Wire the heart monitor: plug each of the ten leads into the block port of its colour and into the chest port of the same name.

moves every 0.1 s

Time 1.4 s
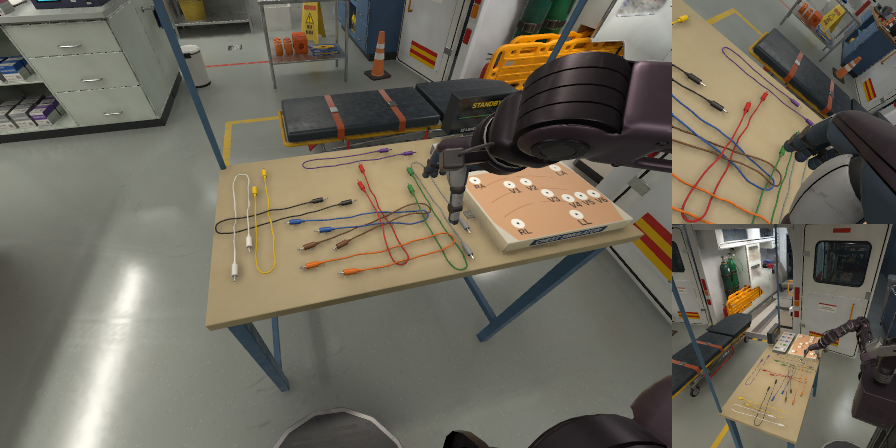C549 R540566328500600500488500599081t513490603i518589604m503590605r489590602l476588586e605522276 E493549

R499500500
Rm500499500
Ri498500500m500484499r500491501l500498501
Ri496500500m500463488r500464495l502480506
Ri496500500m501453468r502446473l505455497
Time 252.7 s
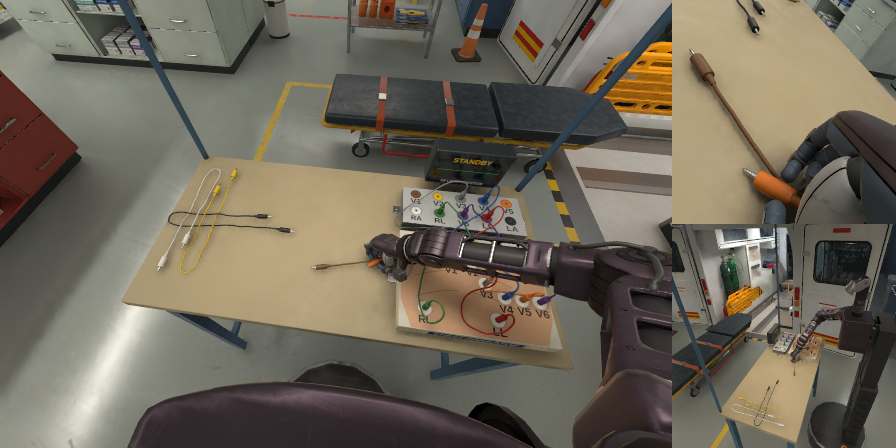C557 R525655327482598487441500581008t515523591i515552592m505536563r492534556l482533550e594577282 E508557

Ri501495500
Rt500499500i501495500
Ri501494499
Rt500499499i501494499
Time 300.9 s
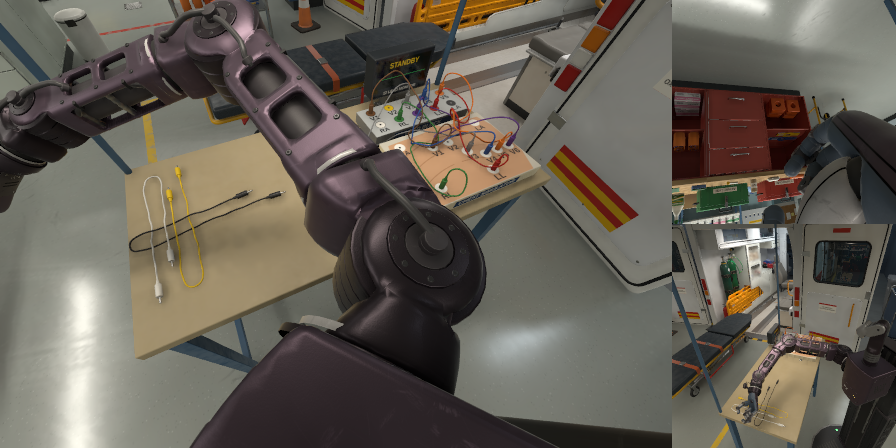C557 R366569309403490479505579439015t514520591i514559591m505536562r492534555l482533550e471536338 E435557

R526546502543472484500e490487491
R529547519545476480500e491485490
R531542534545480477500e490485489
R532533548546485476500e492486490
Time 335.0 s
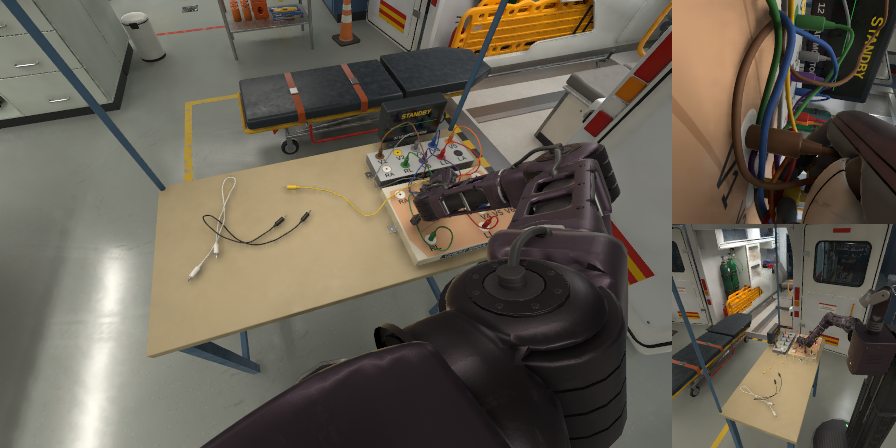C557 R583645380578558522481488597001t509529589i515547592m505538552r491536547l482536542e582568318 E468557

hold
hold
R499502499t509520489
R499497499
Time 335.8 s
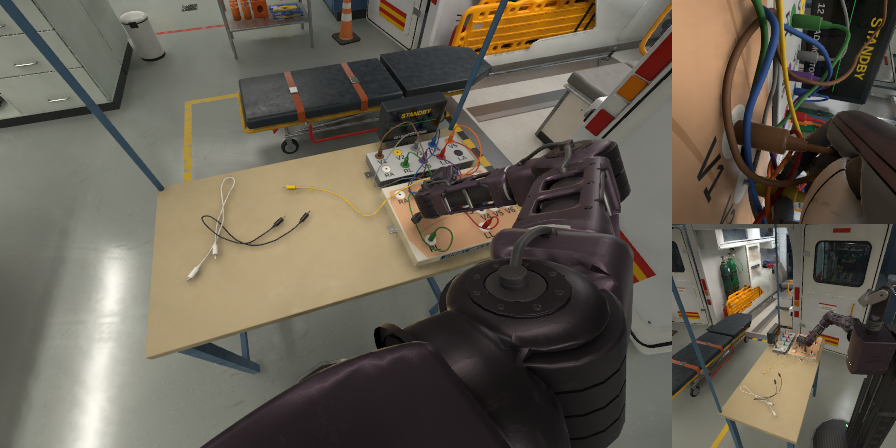C557 R582642379579557521481491598001t511528590i515547592m505538552r491536547l482536542e582566316 E468557

R497496501495500495500t507520488i505480485
R497499504497500496500t506516492i504483489
R497500511t505512495i503487492
R497500517t504510496i502489494
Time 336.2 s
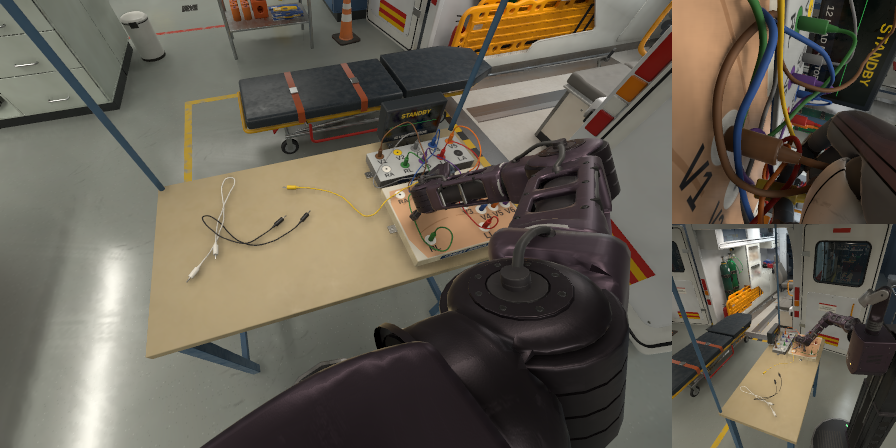C557 R582642381582555518480496598002t510528590i515546592m505538552r491536547l482536542e581566318 E468557

R495500521t505512495i502488493
R495500522t505511496i502489494
R494500521t506513495i501487492
R493500518t507515493i502486490
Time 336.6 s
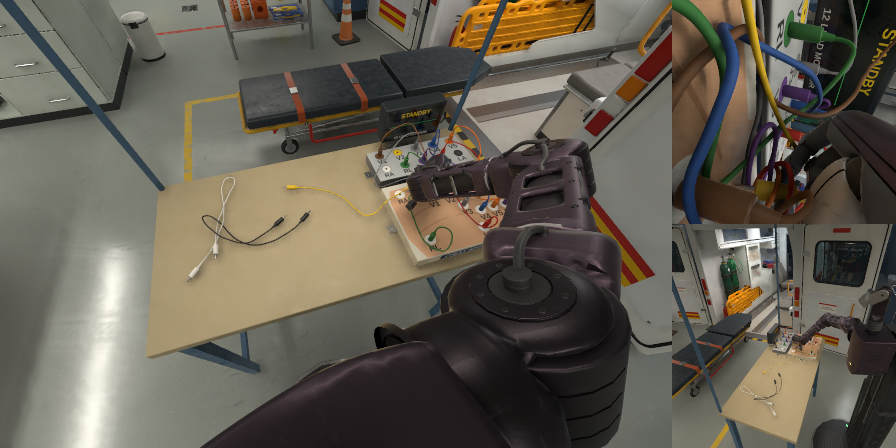C557 R580642390582555519480496598002t510528590i516546593m505538552r491536547l482536542e577568320 E468557

R494500511t507517491i503484488
R498500503t507519490i503483487
R502499494t507521488i504481485
R505499486t506516492i503485489e508493497
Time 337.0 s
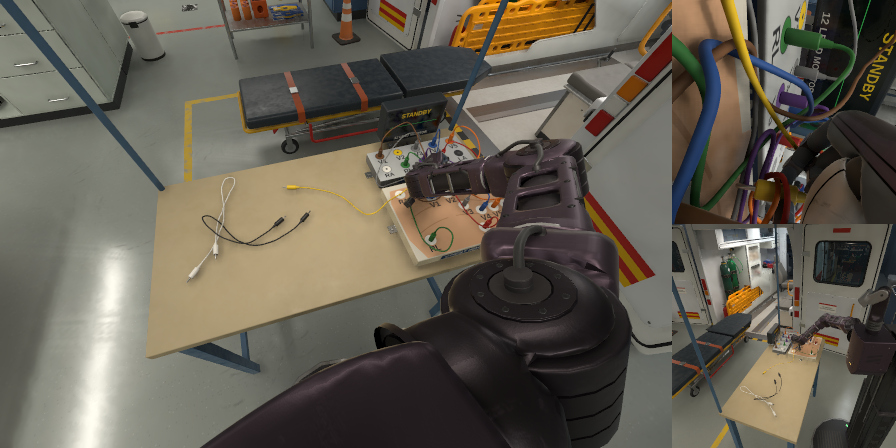C557 R579642390582555519480496598001t509528590i516545592m505538552r491536547l482536542e575569321 E468557

R506499479t506511495i502489493
R505498476t506511496
R504499474
R503499475i502489493
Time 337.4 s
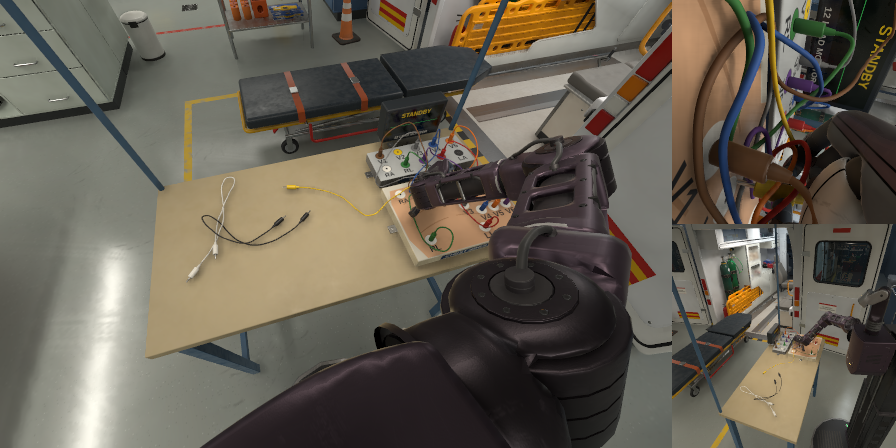C557 R581641382582555519480496598003t511527591i516546593m505538552r491536547l482536542e580566318 E468557

R502500483t505514494i502487492
R501500491t505516492i503486490
Rt505515493i503486491
Rt504512494i502488492
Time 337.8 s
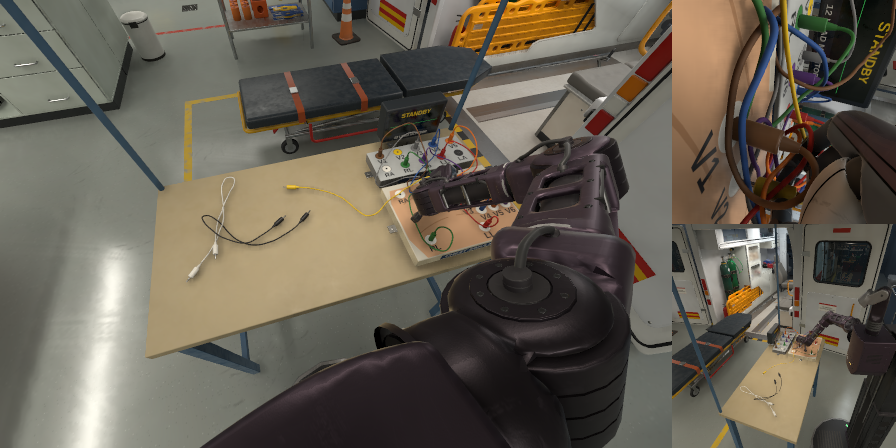C557 R582641379582555518481496598002t511527590i516546593m505538552r491536547l482536542e582565317 E468557

Rt504511495i502489493
Rt504512494i502488492
R499499500t505515493i503485490
R499498500t505517491i503484488
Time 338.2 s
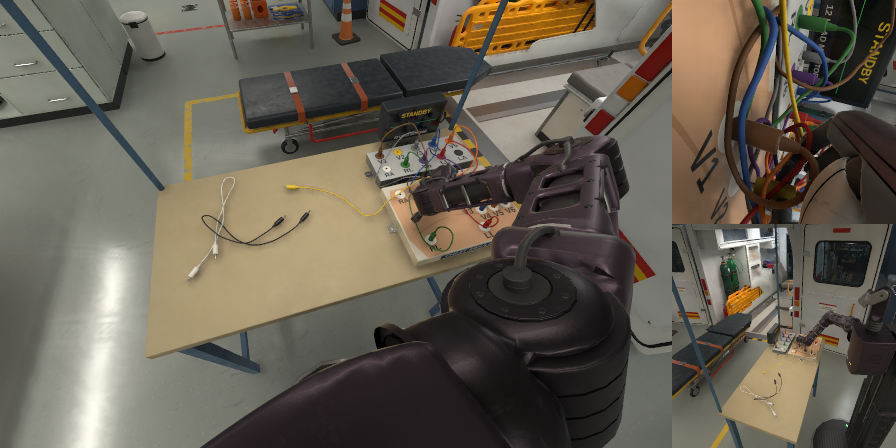C557 R582641379582555518480496598002t511527590i516546593m505538552r491536547l482536542e582565317 E468557

R499498501t505519490i503482487
R499498502t505515493i503486490
R499499502t504511495i502489493
R499499501
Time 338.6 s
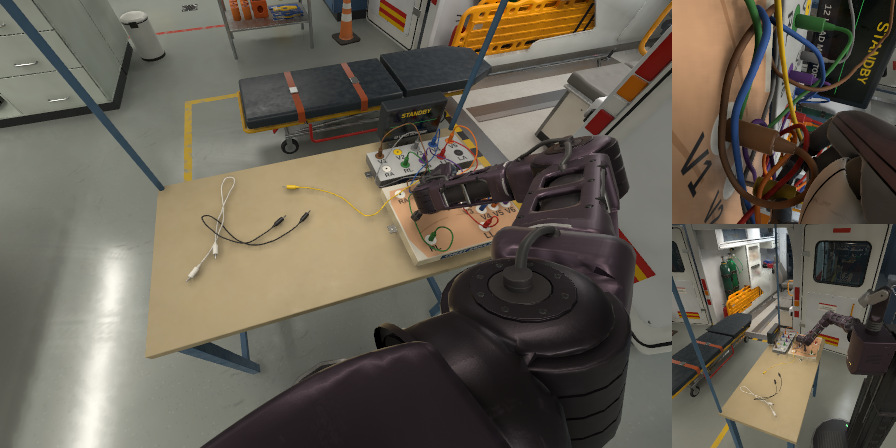C557 R582641379582555519480496598002t511527590i516546593m505538552r491536547l482536542e582565317 E468557

hold
hold
hold
R500499501
R500500501
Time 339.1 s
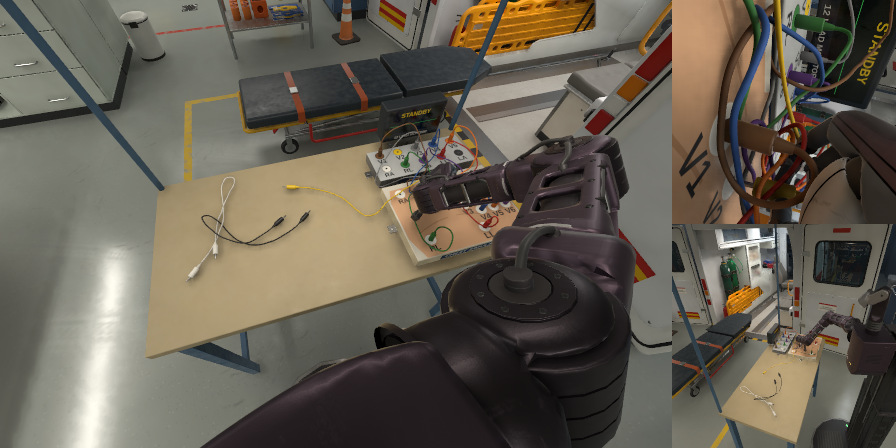C557 R582640380582555519480496598002t511527590i517546593m505538552r491536547l482536542e582565317 E468557

R500501501
R499502500
R499503500
R499504499
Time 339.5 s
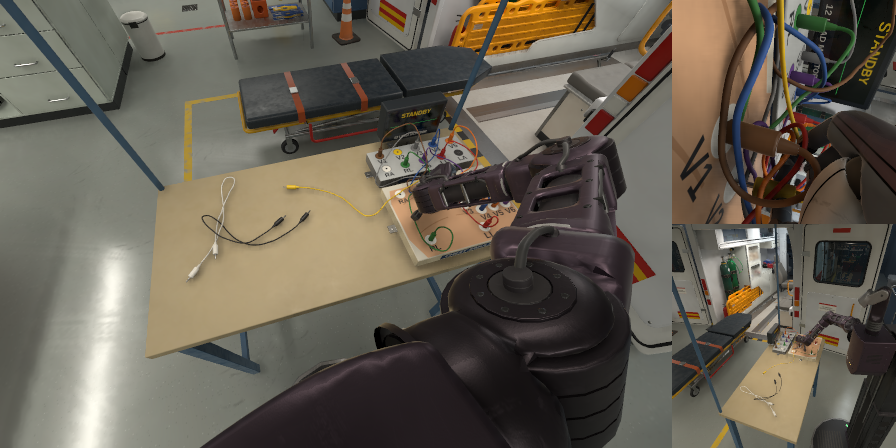C557 R582641380582555519480496598002t511527590i517546593m505538552r491536547l482536542e581565317 E468557

R499504499
R499502499t504513494i501487491
Rt505515493i502485490
Rt505517491i502484488
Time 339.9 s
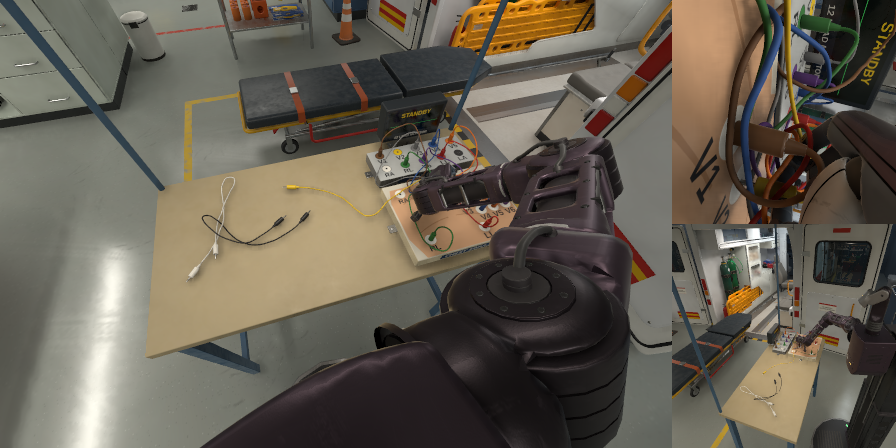C557 R582642380581555519480496598002t511527590i516546593m505538552r491536547l482536542e581566318 E468557

Rt506519490i504482487
R499501499499500500500t506522487i505479483
R499502498499500502500t506523487
R499505498499500503500
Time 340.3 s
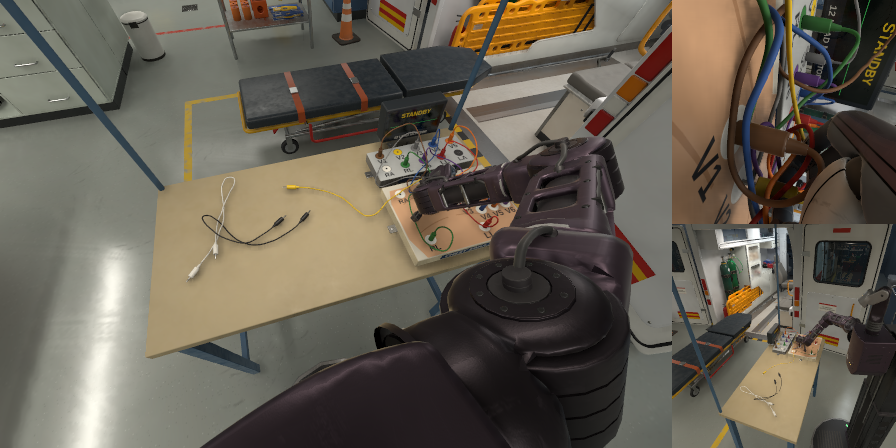C557 R582642380581556518480496598002t511528590i515546593m505538552r491536547l482536542e582565317 E468557

R499508497
R500511497500500501500
R500513497
R500514497
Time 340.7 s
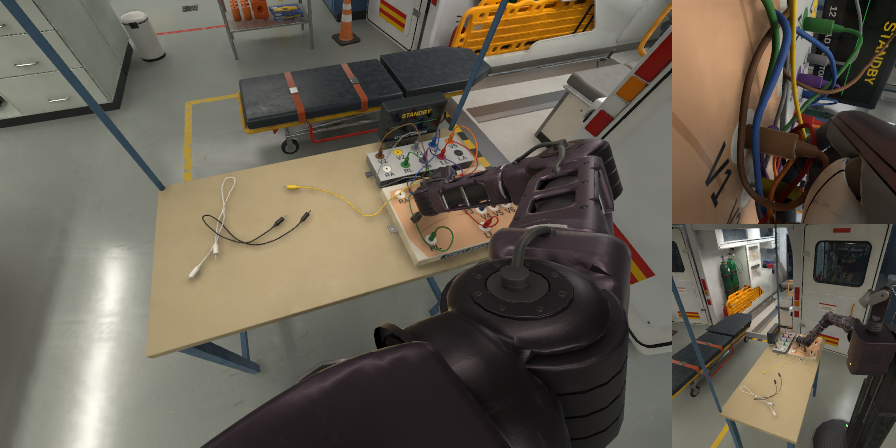C557 R582644380579558519481495598001t509529590i515546593m505538552r491536547l482536542e582566318 E468557

hold
hold
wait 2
R501508497t510523486i506477480
R501508496
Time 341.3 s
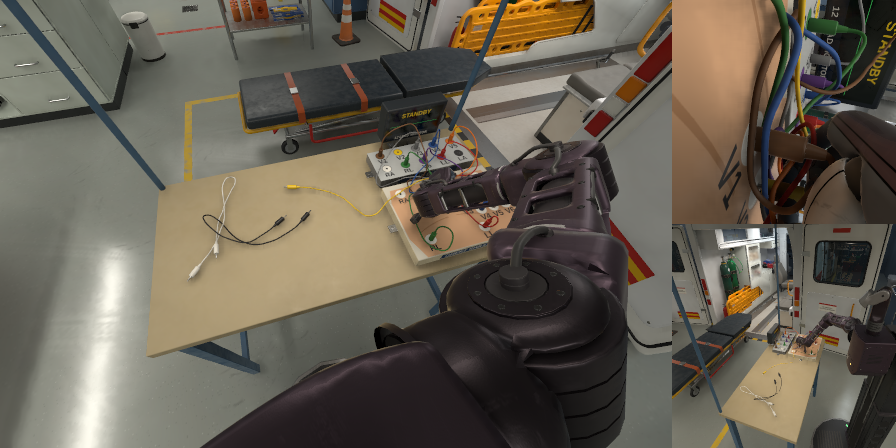C557 R583645380579558519481495598000t508529589i515547593m505538552r491536547l482536542e581567318 E468557

R501510496i506476480
R501511496
hold
hold
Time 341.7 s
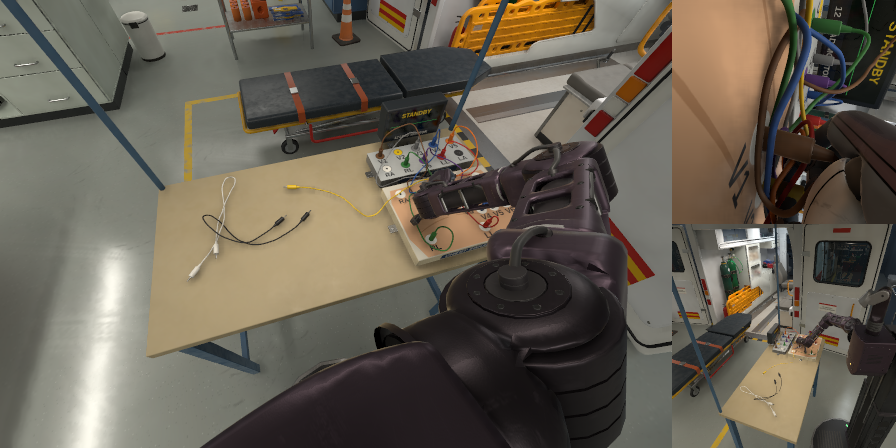C557 R583646379579558519481495598000t508530589i515548593m505538552r491536547l482536542e581567318 E468557

hold
R501503498497500507500t509520488i505478483m500500501r500500501l500499501
R500499500495500515500t507509496i502490492m500499504r500500503l500500502
R500498500495500519500t506496501i500505498m500499506r500499505l501498505
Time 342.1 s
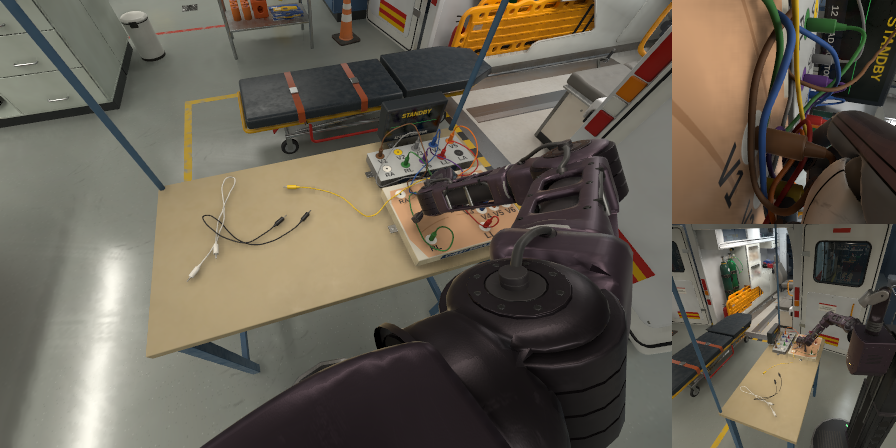C557 R582646379574566517481496598001t510529589i517548593m505538553r491536548l481535543e584565316 E468557

R498497499495499519500t504490503i498511499m500498507r500498505
R493487498497499513500t504489503i495512499m500500504r500499504l500499503
R489473498t502491501m500500504r500499503
R487456497499500501500t501496499i498502500m500500504r500500504l500500501
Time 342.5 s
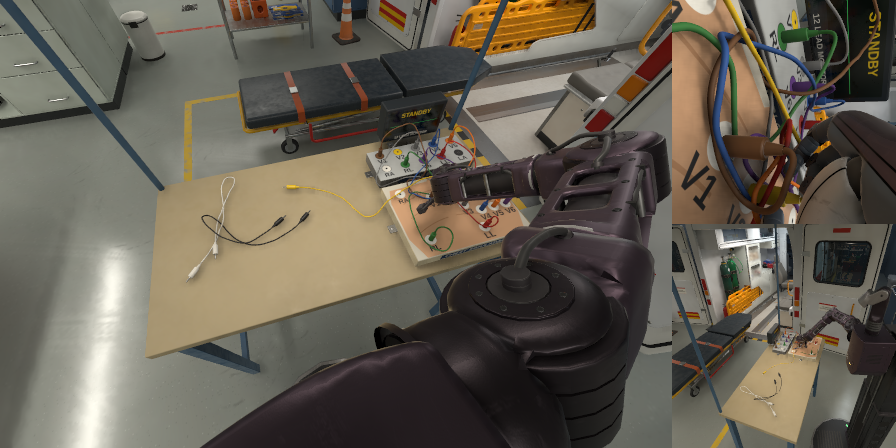C557 R579641378561578515481496598017t514519592i515560591m505537560r492534553l482534548e588559313 E468557

R489444496t500500499m500500503r500500502l500500501
R494440496498500499500t499502499i500499500r500500502l500500501
R498446498497499499500l500500501
R500458499
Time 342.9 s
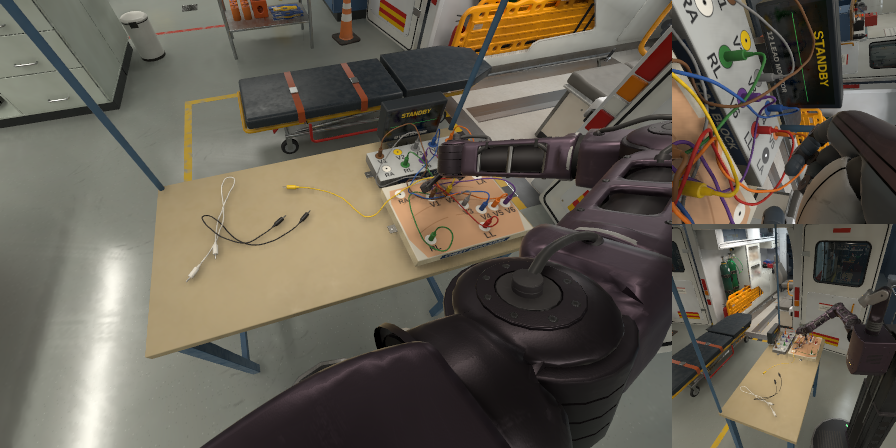C557 R577623377561578513481498598016t514519590i514559591m505536563r492534555l481534549e595550307 E468557

R500473499l501500501
R500487499
R500495500
Rl500499501
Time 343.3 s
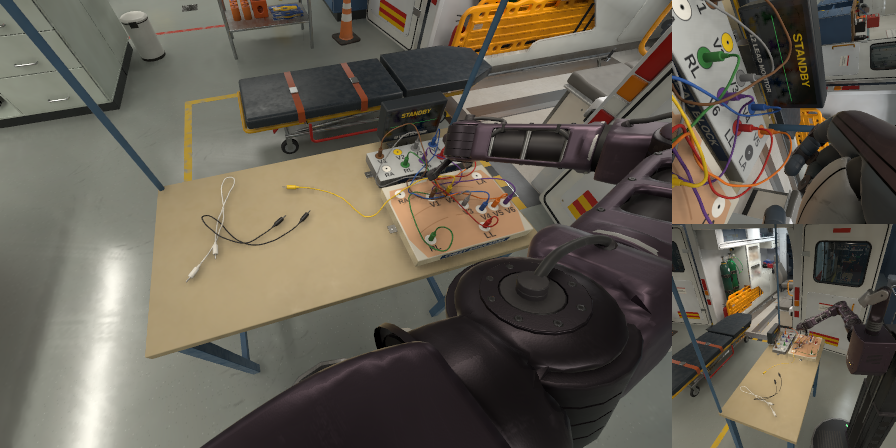C557 R577613377561578512480500598015t514520590i514559591m505537563r492534556l482534550e596547304 E468557

hold
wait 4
R498501499
hold
R499500500
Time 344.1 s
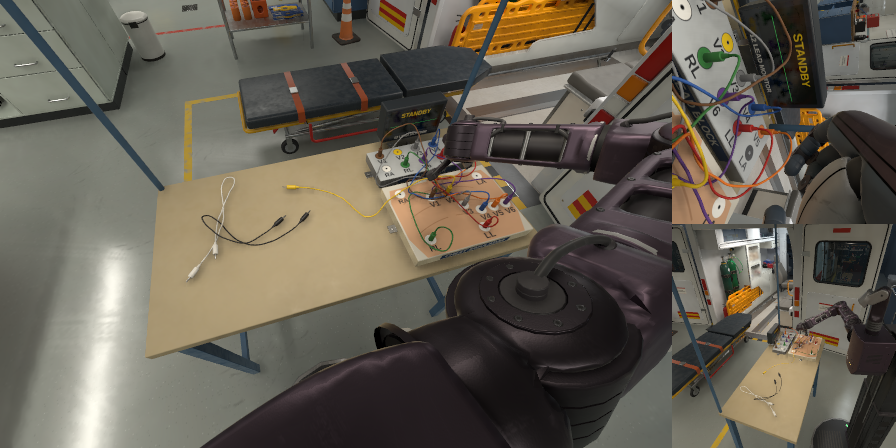C557 R577613377561578512480500598015t514520590i514559591m505537563r492534556l482533550e596547304 E468557

hold
hold
E509500
E533500
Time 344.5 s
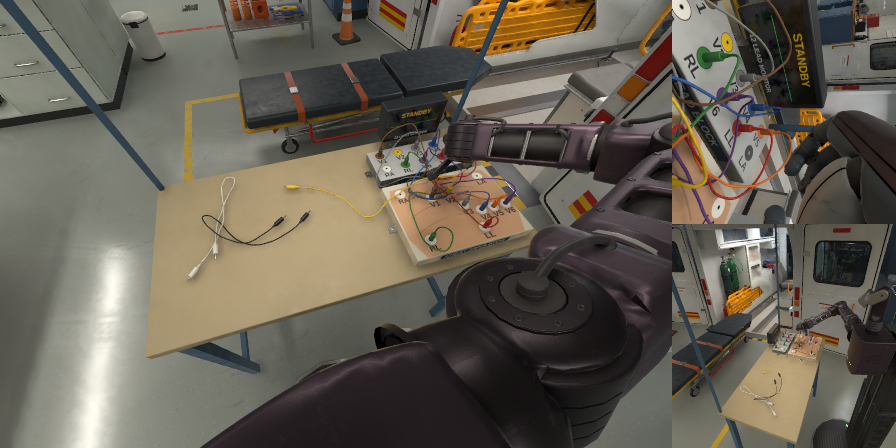C557 R578613377561578512481500598015t514520590i514559591m505537563r492534556l482533550e596547304 E469557

E563500
E584500
E584500
E561500
